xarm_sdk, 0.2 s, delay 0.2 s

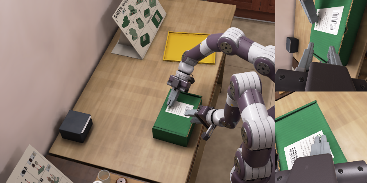R 542 -39 102, -1 75 -66, 100 0 -2, 3. L 407 5 144, 81 -5 -58, -58 -15 -80, 35. Base. Camera -104 911 1489, 44 -50 -75, -80 -60 -7
right.set_servo_cartesian([541.8, -39.0, 101.9, -178.4, -48.7, 88.7])
right.set_gripper_position(24)
left.set_servo_cartesian([407.2, 4.8, 144.0, -126.3, -9.0, -87.2])
left.set_gripper_position(314)
base.move(0.0, 0.0, 0.0)

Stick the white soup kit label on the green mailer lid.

right.set_servo_cartesian([572.7, -92.9, 163.7, -178.4, -48.3, 88.6])
right.set_gripper_position(748)
left.set_servo_cartesian([414.0, 47.1, 186.6, -116.5, -6.5, -88.2])
left.set_gripper_position(850)
base.move(0.1, -0.1, 0.0)
